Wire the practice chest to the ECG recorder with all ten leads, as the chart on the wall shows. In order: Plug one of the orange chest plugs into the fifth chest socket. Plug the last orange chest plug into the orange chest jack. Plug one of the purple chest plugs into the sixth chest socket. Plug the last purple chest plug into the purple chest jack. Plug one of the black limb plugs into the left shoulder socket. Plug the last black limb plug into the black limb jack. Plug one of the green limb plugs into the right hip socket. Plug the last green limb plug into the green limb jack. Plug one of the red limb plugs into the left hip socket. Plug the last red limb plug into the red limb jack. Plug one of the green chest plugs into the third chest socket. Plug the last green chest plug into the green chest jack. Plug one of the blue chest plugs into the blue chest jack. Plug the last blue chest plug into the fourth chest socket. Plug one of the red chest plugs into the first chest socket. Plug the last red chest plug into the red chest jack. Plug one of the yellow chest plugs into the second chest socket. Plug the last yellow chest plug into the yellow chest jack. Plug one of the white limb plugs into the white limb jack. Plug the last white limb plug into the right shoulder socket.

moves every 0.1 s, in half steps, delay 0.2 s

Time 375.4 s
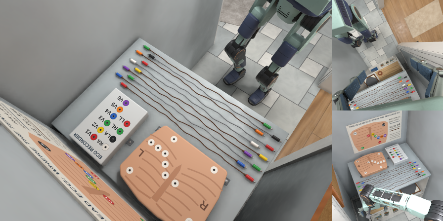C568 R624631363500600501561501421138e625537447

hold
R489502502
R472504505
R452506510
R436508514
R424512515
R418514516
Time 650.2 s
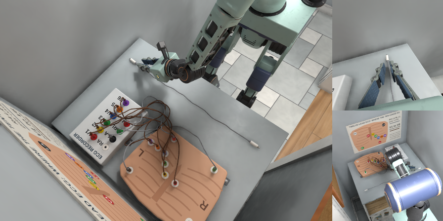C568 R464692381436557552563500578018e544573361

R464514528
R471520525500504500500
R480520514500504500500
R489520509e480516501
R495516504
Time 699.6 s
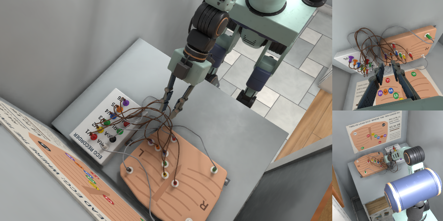C568 R491661317461579452578500437032e557542398

R430500544
R418498552500500500500
R410500558
R403500559
R405500558500500500500
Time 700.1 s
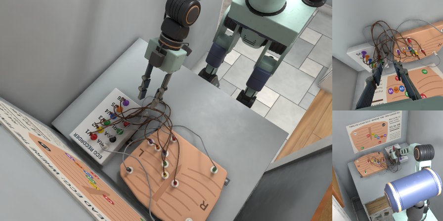C568 R476661327462580453578500437040e545545407

R406498559
R406500559502500499500e453532543
R403504559e451536539
R405516549e446544533
R406530541e440554525
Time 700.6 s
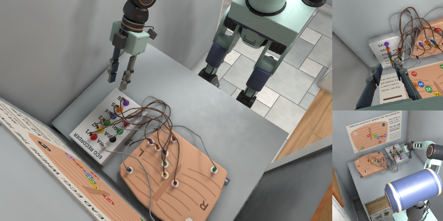C568 R450661343463580453578500437040e529552422

R420544523e442556510
R444550503501502502500e454550492
R470544489
R486532486
R494520490
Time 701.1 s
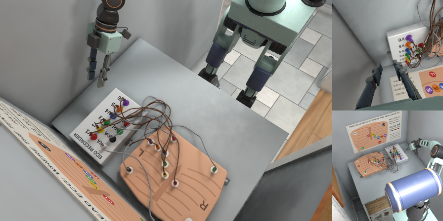C568 R427671351463581454578500437040e514566427

R499510496500500500500
hold
hold
hold
hold
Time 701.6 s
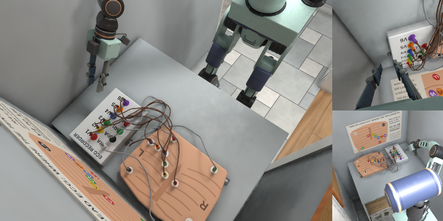C568 R426675350463581454578500437040e511570425

hold
hold
hold
hold
hold
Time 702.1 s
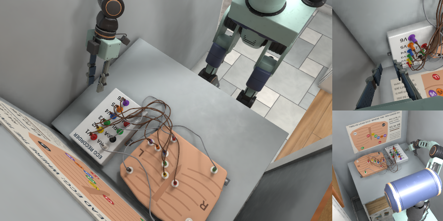C568 R426675350463581454578500437040e511570425

hold
hold
hold
hold
hold
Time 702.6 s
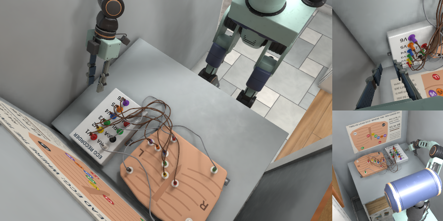C568 R426675350463581454578500437040e511570425

done
